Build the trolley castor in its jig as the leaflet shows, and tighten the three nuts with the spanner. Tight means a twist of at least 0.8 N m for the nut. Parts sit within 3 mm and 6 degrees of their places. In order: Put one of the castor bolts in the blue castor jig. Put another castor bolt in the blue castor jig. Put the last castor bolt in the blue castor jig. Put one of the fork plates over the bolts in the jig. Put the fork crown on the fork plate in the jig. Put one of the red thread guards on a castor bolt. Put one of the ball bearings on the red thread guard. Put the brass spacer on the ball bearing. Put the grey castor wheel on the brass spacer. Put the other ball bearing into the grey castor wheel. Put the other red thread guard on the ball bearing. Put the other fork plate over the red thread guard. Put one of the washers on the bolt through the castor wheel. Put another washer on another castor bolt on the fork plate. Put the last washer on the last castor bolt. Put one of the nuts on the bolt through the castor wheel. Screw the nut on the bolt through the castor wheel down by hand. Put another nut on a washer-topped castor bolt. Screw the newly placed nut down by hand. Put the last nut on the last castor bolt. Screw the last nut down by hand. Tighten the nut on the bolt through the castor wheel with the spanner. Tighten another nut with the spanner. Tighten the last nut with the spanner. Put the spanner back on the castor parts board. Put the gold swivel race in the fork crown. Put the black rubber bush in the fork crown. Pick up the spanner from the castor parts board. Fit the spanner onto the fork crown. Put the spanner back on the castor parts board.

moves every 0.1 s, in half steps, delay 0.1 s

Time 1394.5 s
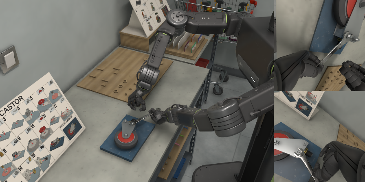C537 R501713492523595478422531555011t514523591i514556591m505536562r492534555l482533550e543635551 L516718499445500584500400500000t514456601i519452605m505460603r491464547l482465543e568649411

hold
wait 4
L503500495500492500500
L499500501500484500500
L495500507500480500500
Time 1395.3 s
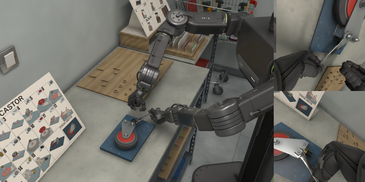C537 R501713492523595478422531554011t514523591i514556591m505536562r492534555l482533550e543635551 L515718499443500582500400500000t514456601i519452605m505460603r491464547l482465543e568649411

L492500512500478500500
L488500513500476500500
L486498515500476500500
L491498511
